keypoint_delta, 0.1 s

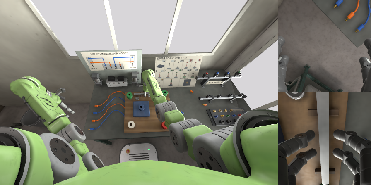R 68 800 490, 0 100 0, -4 0 100, 29, tips 18 -23 146, 18 23 146, -18 23 146, -18 -23 146. L -493 618 271, 4 100 4, 71 0 -71, 126, tips 18 74 147, 18 -74 147, -18 -74 147, -18 74 147. Base. Camera 840, 0 85 53, 100 0 0

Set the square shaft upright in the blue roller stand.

R500501499499501508500501494t500504500i500496500m500496500r500504500 L500500500 B500500500
